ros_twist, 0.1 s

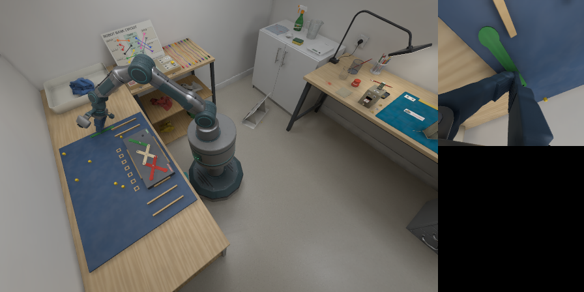R 596 -431 866, 47 -3 -88, 67 66 33, 0. Base. Camera 442 663 1778, -34 -45 -83, -78 63 -2

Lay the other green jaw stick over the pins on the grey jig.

twist: {linear: {x: -0.098, y: 0.012, z: 0.001}, angular: {x: 0.00, y: 0.00, z: 0.00}}
gripper: {position: 0.000}
cmd_vel: {linear: {x: 0.000, y: 0.000}, angular: {z: 0.00}}
